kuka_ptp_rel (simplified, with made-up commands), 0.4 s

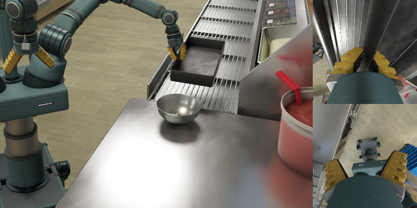R joints -33 23 2 97 -18 73 42, 464 13 342, 0 0 -100, 0 -100 0, 87. L joints -37 -53 -95 91 -59 52 -95, 73 754 110, 26 17 -95, 60 74 30, 2. Torso joints 189. Camera 1659 -149 885, -78 39 -49, 43 90 3

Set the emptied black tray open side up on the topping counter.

R: PTP_REL {A1 -0.01, A2 -0.07, A3 0.00, A4 0.08, A5 0.00, A6 -0.03, A7 0.01}
L: PTP_REL {A1 -5.36, A2 -8.77, A3 -3.26, A4 -10.97, A5 0.44, A6 2.31, A7 -8.50}
L: GRIP(0.0)
